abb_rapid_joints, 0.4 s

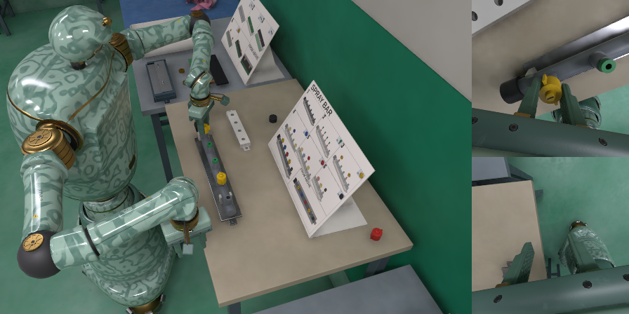R joints 105 70 -91 109 -125 114 -120, 459 -367 156, 0 0 -100, -85 -53 0, 52. L joints 104 43 -102 128 117 -98 101, 385 154 92, 0 1 -100, -23 -97 -1, 29. Torso joints 277. Base. Camera 668 -858 1023, -12 68 -72, 99 14 -3
T_ROB_R: MoveAbsJ [105.2,69.9,-91.1,108.8,-124.6,113.6,-120.4], vmax, fine, tool0;
T_ROB_R: g_MoveTo 51.6;
T_ROB_L: MoveAbsJ [103.8,42.9,-101.6,127.7,116.7,-98.0,101.3], vmax, fine, tool0;
T_ROB_L: g_MoveTo 28.7;
Set_torso [277.2];
Set_base [0.0,0.0,0.0];

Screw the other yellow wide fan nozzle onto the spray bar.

T_ROB_L: MoveAbsJ [102.7,43.0,-101.9,127.7,115.1,-97.6,100.8], vmax, fine, tool0;
T_ROB_L: g_MoveTo 0.0;
Set_base [0.2,0.0,0.0];
